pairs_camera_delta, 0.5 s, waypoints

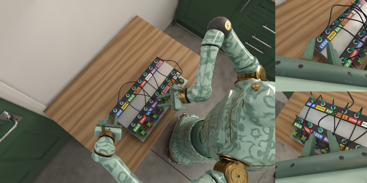R 112 50 874, -74 22 63, -1 -95 31, 30. L -123 127 852, 3 -50 87, 99 10 2, 30. Base. Camera 1030, 5 -32 -95

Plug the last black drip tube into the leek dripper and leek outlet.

R: position x=+62 y=-59 z=-83 rotation rx=-0.3 ry=+0.5 rz=-0.1 grip=+20 | L: position x=-5 y=+38 z=-81 rotation rx=+0.0 ry=-0.1 rz=+0.0 grip=+20 | base forward=+0 left=+0 turn_left=+0.0
